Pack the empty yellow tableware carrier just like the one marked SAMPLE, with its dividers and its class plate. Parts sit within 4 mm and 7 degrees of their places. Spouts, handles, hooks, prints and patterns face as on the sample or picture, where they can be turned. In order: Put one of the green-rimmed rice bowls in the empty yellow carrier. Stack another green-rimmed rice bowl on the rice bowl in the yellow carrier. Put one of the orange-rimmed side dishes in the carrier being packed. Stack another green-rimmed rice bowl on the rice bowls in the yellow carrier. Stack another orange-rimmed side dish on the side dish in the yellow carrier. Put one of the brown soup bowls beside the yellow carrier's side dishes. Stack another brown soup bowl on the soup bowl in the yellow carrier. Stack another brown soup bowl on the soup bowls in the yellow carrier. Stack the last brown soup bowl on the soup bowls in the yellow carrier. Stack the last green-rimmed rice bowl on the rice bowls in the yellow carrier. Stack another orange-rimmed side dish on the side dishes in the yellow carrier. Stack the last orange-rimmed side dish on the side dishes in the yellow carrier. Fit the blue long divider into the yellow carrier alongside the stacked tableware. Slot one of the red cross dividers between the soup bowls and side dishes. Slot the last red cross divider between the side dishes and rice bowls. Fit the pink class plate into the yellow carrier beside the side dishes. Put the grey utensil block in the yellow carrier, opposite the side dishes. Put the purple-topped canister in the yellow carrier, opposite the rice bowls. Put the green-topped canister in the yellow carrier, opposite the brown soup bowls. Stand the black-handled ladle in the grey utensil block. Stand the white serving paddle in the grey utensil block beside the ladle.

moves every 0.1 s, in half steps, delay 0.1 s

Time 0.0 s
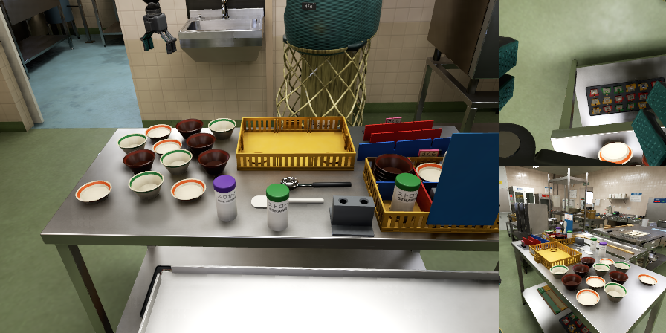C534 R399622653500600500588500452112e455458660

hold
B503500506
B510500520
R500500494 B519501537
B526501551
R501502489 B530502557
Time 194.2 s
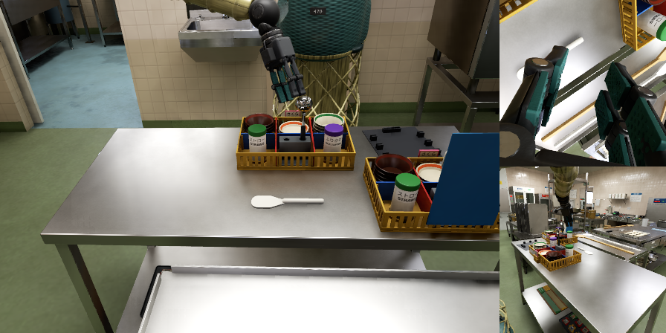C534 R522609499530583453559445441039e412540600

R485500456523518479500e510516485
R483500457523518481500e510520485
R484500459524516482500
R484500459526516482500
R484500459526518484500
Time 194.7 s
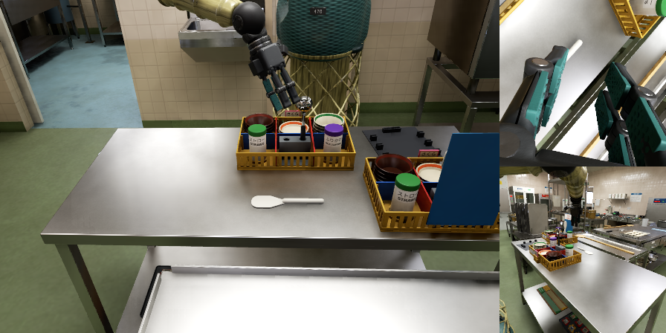C534 R517609487540585466538451422039e414545596

R484500459526518484500
R486498458525516484500e523522472
R486500458525516484500e520526477
R486502458526518482500e524524474
R483502457526518484500e529520471
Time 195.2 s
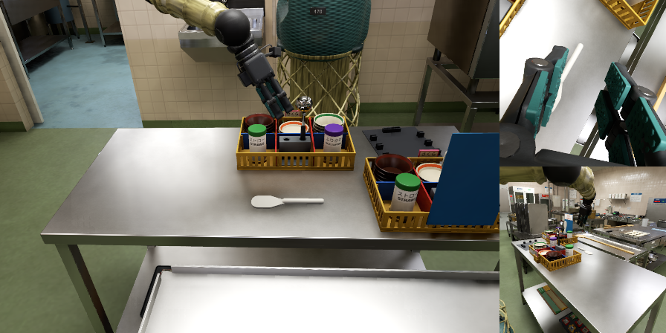C534 R512609474551584482515471406039e422551587

R486506458525518484500e529524471
R486514458525518484500
R484534461525516484500
R485558465523514485500
R493578475514510490500e526554482
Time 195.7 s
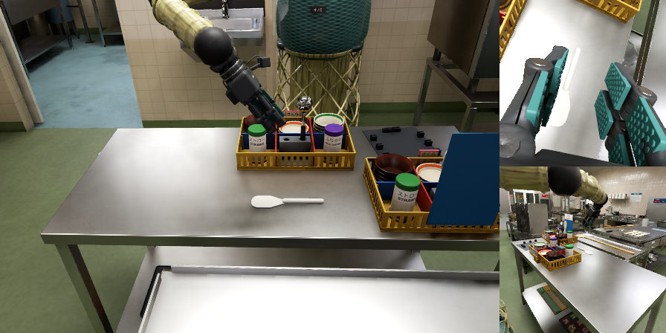C534 R508613464561579493498492400039e429557580

R497596490505506496500e516558489
R500604500e510554499
R500602500e515552494
R504604501e519550492
R508602500e521554494
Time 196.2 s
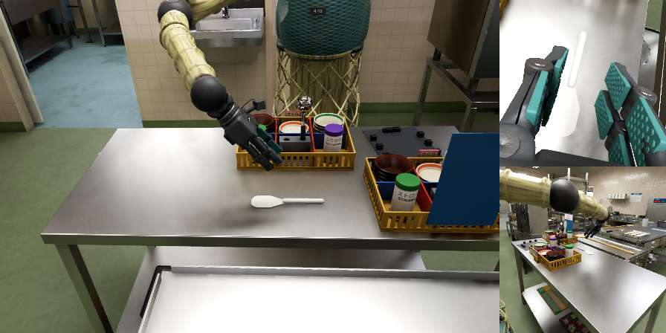C534 R507639461565576495493500400039e435572577

R515578500e521542492
R519554501e518526490
R515526500e511514495
Re502506499
hold
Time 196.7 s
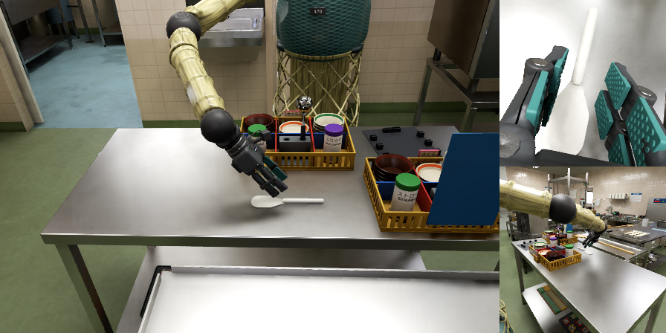C534 R510658460565576495493499400039e440582575

hold
R516520499
R533540499500498500500
R537542497
R529532498
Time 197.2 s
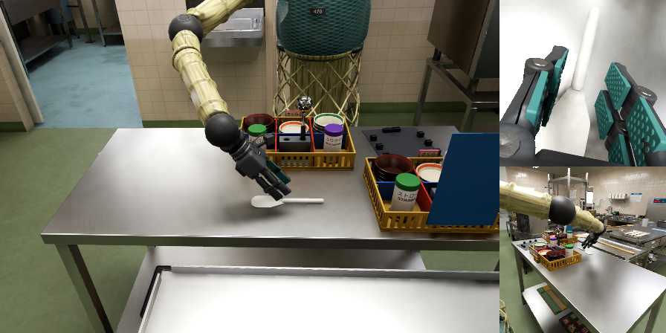C534 R515664460565576495494500400039e444586573

R518522499
R515516500
hold
R504502501
hold
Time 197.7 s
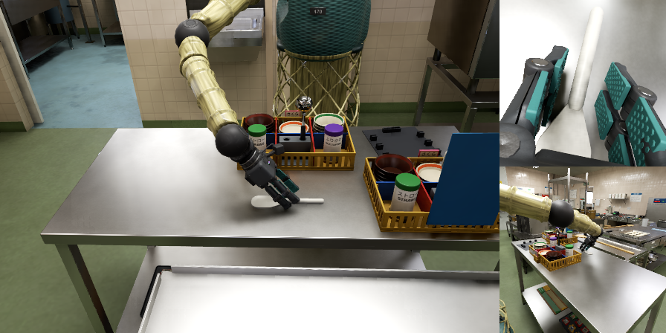C534 R519668460565576495493500400039e447587572

R501500502500500500461
hold
R500500500
Re501506502
hold
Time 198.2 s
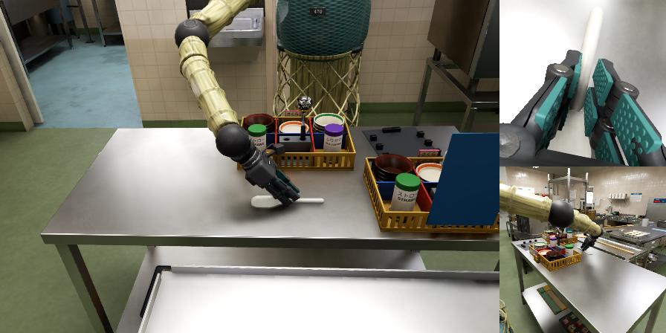C534 R519668460565576495493499400014e447587572

hold
hold
hold
R502474499
R502446499
R500416500e476456505
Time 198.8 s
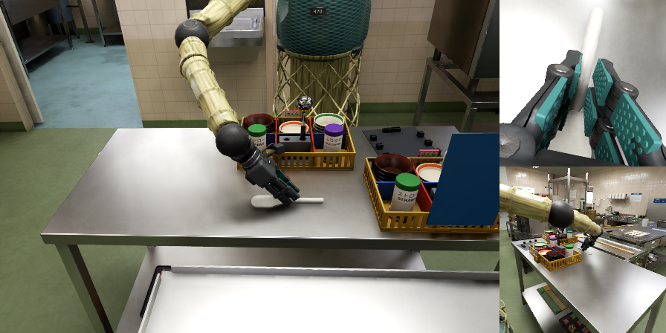C534 R519667460565576495493499400014e446587572

R501398502e475452505
R500392500500500500500e476442503
R500392500e480440502
R502392499e484446503
R502392499498498501500e487446504
